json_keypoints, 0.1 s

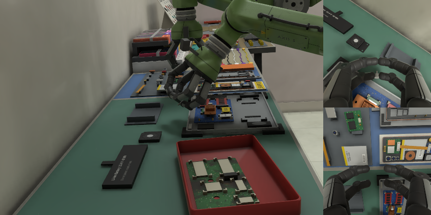R 481 -153 75, 0 0 -100, -100 1 0, 28, tips 19 -22 131, 18 22 131, -18 22 131, -18 -22 130. L 508 116 55, 67 15 -73, 45 -86 24, 0, tips 18 8 130, 18 -5 130, -18 -12 130, -18 11 130. Base. Camera 419 1044 324, 12 -95 -29, -99 -10 -8
{"right": {"points": [480.9, -152.3, 194.8, 504.8, -153.0, 74.8, 457.1, -152.3, 74.7], "thumb": [18.6, -22.2, 130.7], "index": [18.4, 21.6, 130.5], "middle": [-18.4, 22.4, 130.6], "ring": [-18.4, -22.4, 130.5]}, "left": {"points": [428.4, 98.5, 143.0, 512.9, 107.5, 57.7, 503.8, 124.6, 52.9], "thumb": [18.4, 8.1, 129.8], "index": [18.4, -4.9, 129.9], "middle": [-18.4, -11.8, 130.3], "ring": [-18.4, 11.4, 130.4]}, "base": [0.0, 0.0, 0.000]}

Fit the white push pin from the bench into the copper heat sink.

{"right": {"points": [481.0, -152.3, 194.7, 504.8, -153.0, 74.7, 457.4, -152.3, 74.7], "thumb": [18.5, -22.1, 130.7], "index": [18.4, 21.9, 130.1], "middle": [-18.4, 22.2, 130.5], "ring": [-18.4, -22.2, 130.4]}, "left": {"points": [429.1, 100.3, 152.1, 504.1, 110.2, 58.5, 492.6, 125.9, 53.1], "thumb": [18.4, 6.2, 129.0], "index": [18.4, -2.0, 128.3], "middle": [-18.4, -8.7, 129.0], "ring": [-18.4, 8.3, 129.1]}, "base": [0.1, -0.1, 0.000]}
